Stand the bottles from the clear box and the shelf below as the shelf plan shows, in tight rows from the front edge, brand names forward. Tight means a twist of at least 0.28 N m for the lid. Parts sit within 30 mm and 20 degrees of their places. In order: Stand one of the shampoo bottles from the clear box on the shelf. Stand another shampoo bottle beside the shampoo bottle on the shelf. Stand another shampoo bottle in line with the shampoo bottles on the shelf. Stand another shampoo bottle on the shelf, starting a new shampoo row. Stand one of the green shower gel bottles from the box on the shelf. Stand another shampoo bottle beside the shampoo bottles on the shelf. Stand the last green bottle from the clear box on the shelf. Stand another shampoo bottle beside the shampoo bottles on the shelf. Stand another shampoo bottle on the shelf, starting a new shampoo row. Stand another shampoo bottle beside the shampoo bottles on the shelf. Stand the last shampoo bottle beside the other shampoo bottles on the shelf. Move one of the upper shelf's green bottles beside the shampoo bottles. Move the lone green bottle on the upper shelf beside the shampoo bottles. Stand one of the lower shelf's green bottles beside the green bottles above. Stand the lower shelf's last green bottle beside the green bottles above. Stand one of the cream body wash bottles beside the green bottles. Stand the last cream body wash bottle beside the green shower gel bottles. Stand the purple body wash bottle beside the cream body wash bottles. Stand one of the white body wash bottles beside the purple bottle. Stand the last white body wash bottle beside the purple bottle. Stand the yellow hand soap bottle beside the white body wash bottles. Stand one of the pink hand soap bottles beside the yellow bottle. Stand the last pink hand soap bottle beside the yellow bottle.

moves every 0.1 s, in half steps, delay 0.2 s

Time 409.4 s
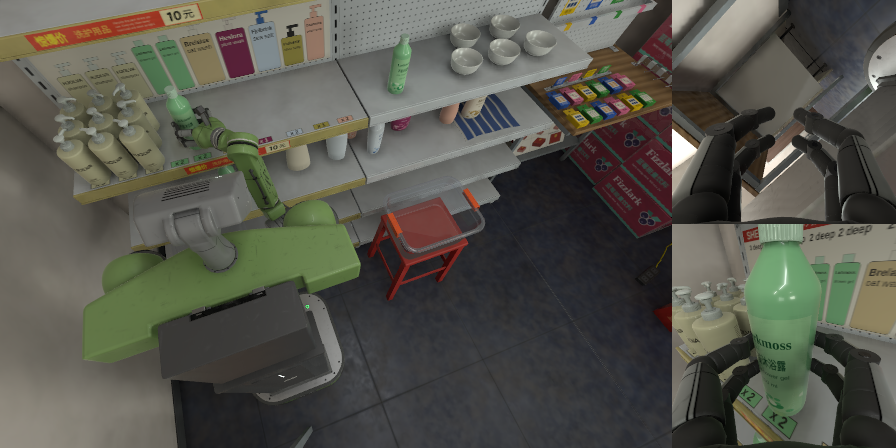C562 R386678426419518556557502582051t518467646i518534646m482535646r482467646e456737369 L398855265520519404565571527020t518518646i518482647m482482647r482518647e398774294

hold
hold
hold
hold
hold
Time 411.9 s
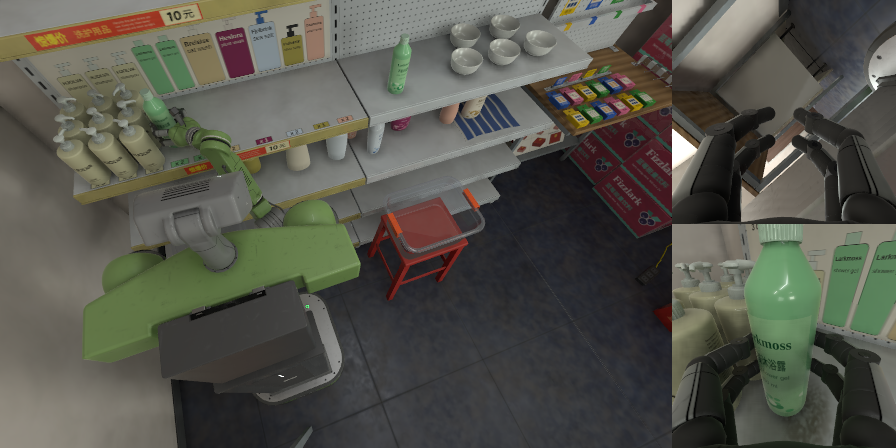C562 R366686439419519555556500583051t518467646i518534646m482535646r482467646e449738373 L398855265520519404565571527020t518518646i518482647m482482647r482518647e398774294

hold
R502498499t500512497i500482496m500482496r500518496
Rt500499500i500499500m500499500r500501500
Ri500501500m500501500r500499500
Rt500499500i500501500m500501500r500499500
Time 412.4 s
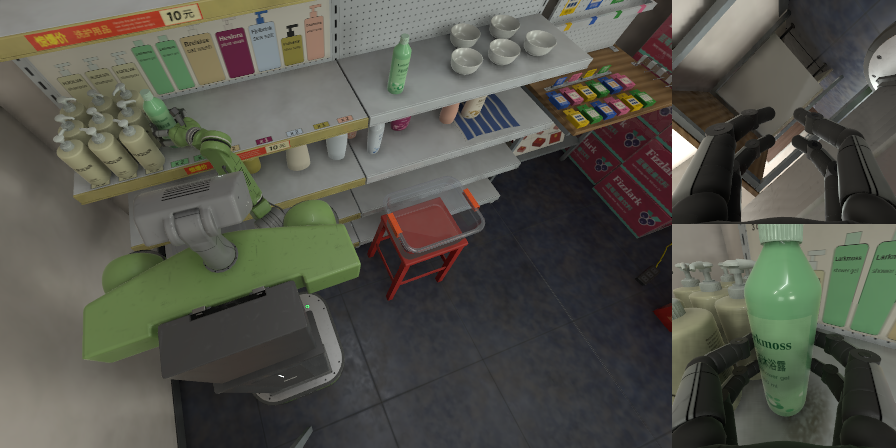C562 R366686439419519555556500583054t518466646i518535646m482537646r482466646e449738373 L398855265520519404565571527020t518518646i518482647m482482647r482518647e398774294

Rt500499500i500501500m500501500r500499500
Rt500498500i500501500m500502500r500498500
Rt500495500i500503500m500504500r500495500
Rt500496500i500504500r500496500
Ri500502500m500501500
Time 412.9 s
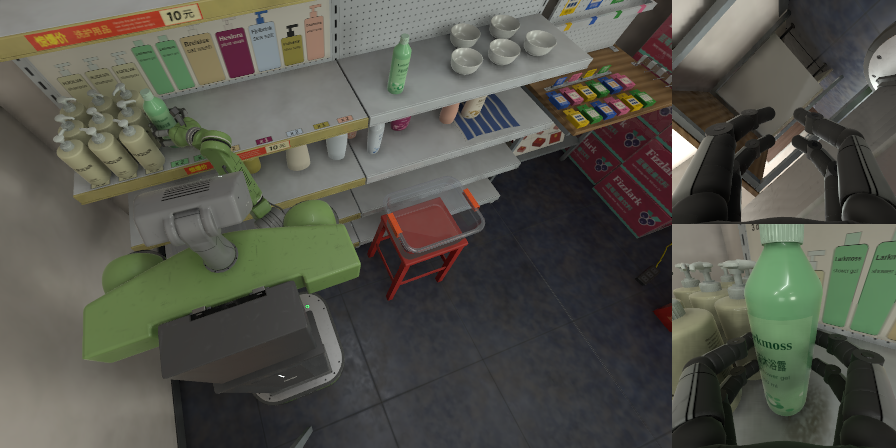C562 R366686438419519555556500583061t518462646i518539646m482540647r482462646e449738373 L398855265520519404565571527020t518518646i518482647m482482647r482518647e398774294

Rm500499500
R508500494
R519498487
R532496478
R541494473
R552494465
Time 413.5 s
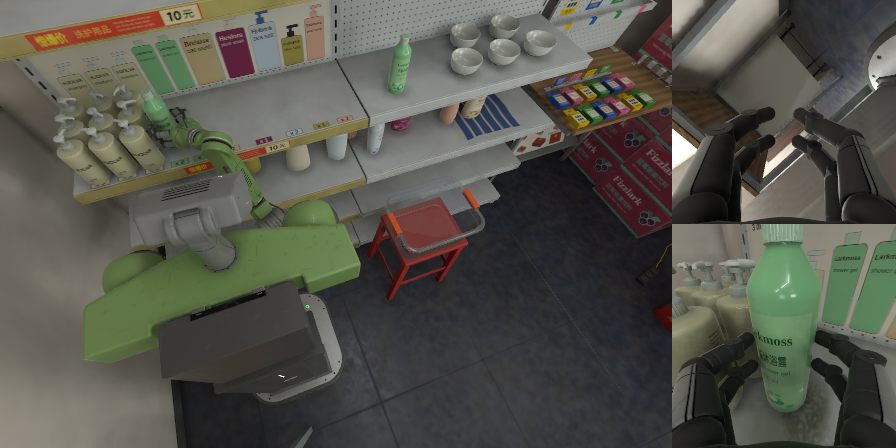C562 R368686437419518555556500583065t518460646i518541646m482541647r482460646e450739372 L398855265520519404565571527020t518518646i518482647m482482647r482518647e398774294

R565492457
R568492455
R562492460500498500500
R544494471
R521496485500500500500
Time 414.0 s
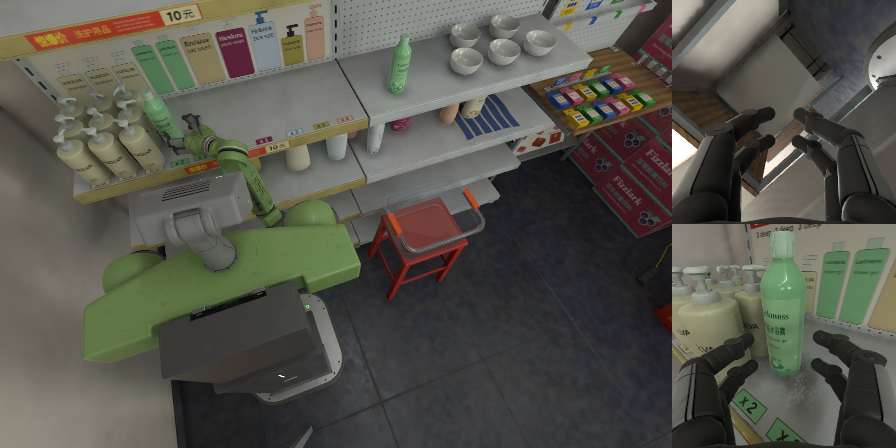C562 R382685427419518555556500583065t518459646i518541646m482541647r482460646e458742367 L398855265520519404565571527020t518518646i518482647m482482647r482518647e398774294

hold
hold
hold
hold
B500499500
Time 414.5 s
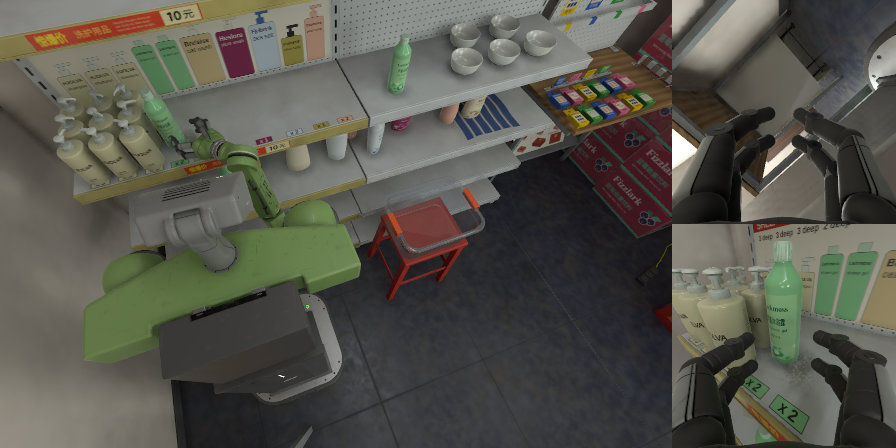C562 R386684424418518555556500583065t518459646i518541646m482541647r482460646e460743366 L398855265520519404565571527020t518518646i518482647m482482647r482518647e398774294

B502493500
B506481500
B510467500
B513454500
B515445500
B517440500
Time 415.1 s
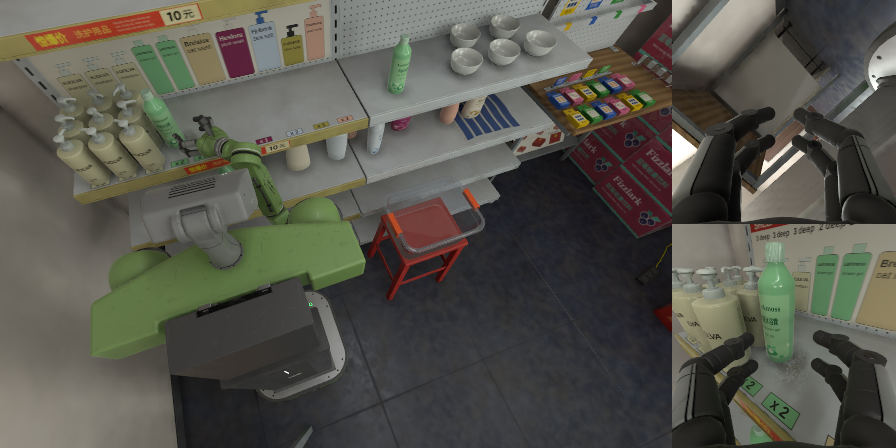C562 R393684429419518555556499583065t518459646i518541646m482541647r482460646e470743374 L405856271520519404566570527020t518518646i518482647m482482647r482518647e408774302

B517440500
B517443500
R497500497 B515449500
B512457500
B508469500
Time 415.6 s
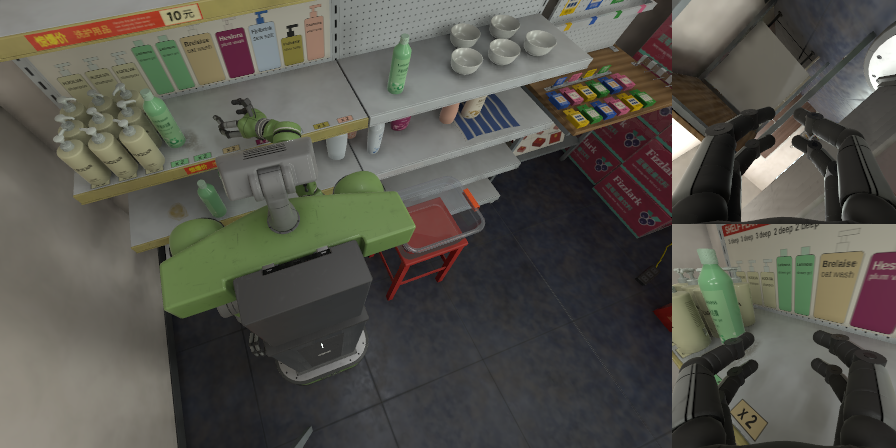C562 R420684449418518555556500583065t518459646i518541646m482541647r482460646e495743392 L432855290519519404565571527020t518518646i518482647m482482647r482518647e433774320

B505483500
hold
hold
hold
hold
